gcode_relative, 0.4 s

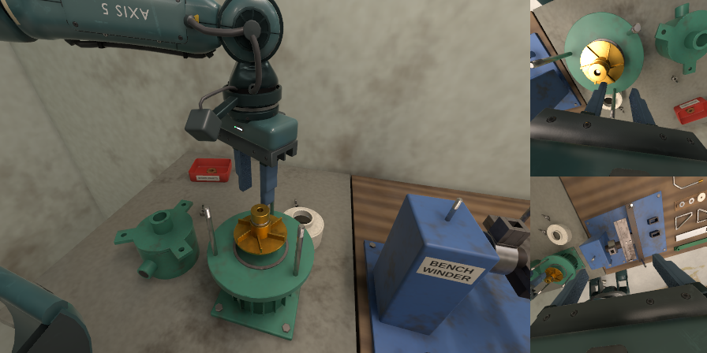R 423 -201 381, 0 0 -100, 0 -100 0, 110. L 370 147 202, 0 -1 -100, 41 91 0, 40. Base. Head 21 34. Camera 112 32 419, 77 30 -57, 36 -93 0

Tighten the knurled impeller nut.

T2 G91 G1 X-21.8 Y-22.6 Z0.4
